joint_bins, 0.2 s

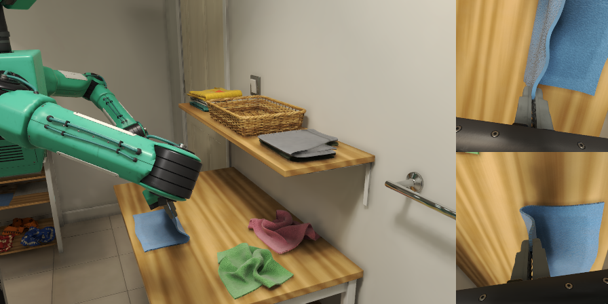R joints 70 35 -105 119 41 -61 5, 471 -52 115, 31 27 -91, -95 0 -32, 3. L joints 73 56 -109 123 45 -55 -9, 475 214 115, 31 -18 -94, -95 -1 -31, 3. Torso joints 721. Base. Camera 228 -1192 679, 34 89 -30, 93 -37 -2

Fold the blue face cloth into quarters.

116 128 124 138 92 118 143 7 112 134 127 138 88 128 147 0 128 128 128 128
